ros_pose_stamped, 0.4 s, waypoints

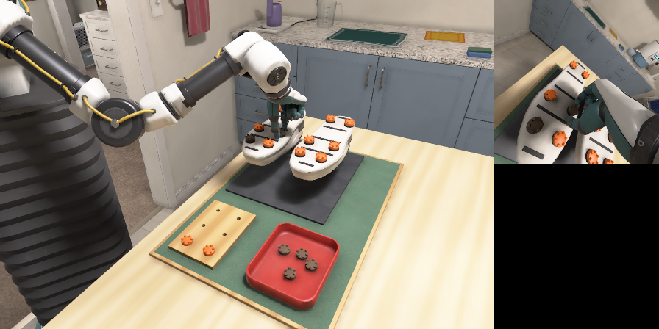R 560 -363 1015, 0 -1 -100, 82 58 -1, 15, tips 15 25 124, 15 68 126, 7 43 70, -10 40 62, -22 39 55. Base. Camera 151 -1042 1445, 35 75 -56, 90 -44 -4
pose: {position: {x: 0.5601, y: -0.3625, z: 1.0148}, orientation: {x: -0.460, y: -0.888, z: 0.003, w: 0.001}}
gripper: {position: 0.0154}
thumb: {thumb_x: 0.0145, thumb_y: 0.0252, thumb_z: 0.1241}
index: {index_x: 0.0151, index_y: 0.0684, index_z: 0.1255}
middle: {middle_x: 0.0065, middle_y: 0.0426, middle_z: 0.0701}
ring: {ring_x: -0.0098, ring_y: 0.0400, ring_z: 0.0616}
little: {little_x: -0.0216, little_y: 0.0389, little_z: 0.0552}
base: {forward: 0.0000, left: 0.0000, turn_left: 0.000}

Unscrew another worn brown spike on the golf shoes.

pose: {position: {x: 0.5607, y: -0.3611, z: 1.0155}, orientation: {x: -0.802, y: -0.598, z: 0.002, w: 0.003}}
gripper: {position: 0.0161}
thumb: {thumb_x: 0.0147, thumb_y: 0.0257, thumb_z: 0.1241}
index: {index_x: 0.0150, index_y: 0.0683, index_z: 0.1255}
middle: {middle_x: 0.0066, middle_y: 0.0427, middle_z: 0.0718}
ring: {ring_x: -0.0099, ring_y: 0.0406, ring_z: 0.0649}
little: {little_x: -0.0211, little_y: 0.0387, little_z: 0.0581}
base: {forward: 0.0001, left: 0.0000, turn_left: 0.000}
